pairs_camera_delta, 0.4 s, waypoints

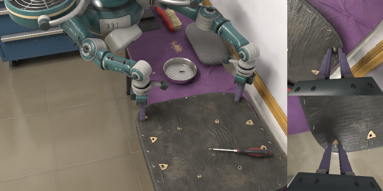R -3 74 1385, 3 69 72, -2 72 -69, 18. L 384 4 1451, 3 69 72, 58 -60 55, 18. Camera 1170, 1 -66 -75

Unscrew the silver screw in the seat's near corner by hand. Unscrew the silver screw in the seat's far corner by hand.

R: position x=+0 y=+2 z=+2 | L: position x=+0 y=+2 z=+2
